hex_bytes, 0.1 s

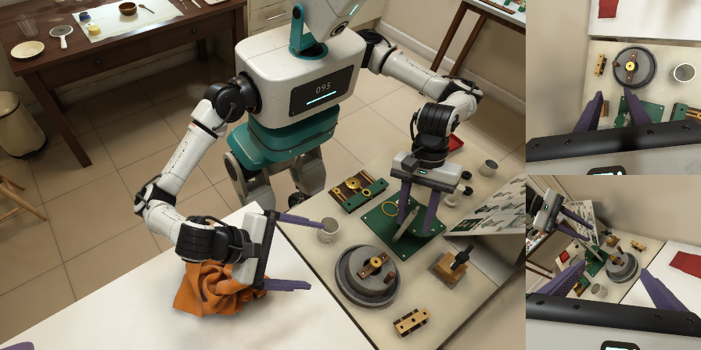R 106 659 294, 84 52 14, -22 56 -80, 118. L 362 684 388, 7 93 -36, -77 28 58, 46. Base. Camera 923, 1 79 61, 100 -1 0

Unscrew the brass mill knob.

82189386C7497828271408B084F8D7766790886A49800800800
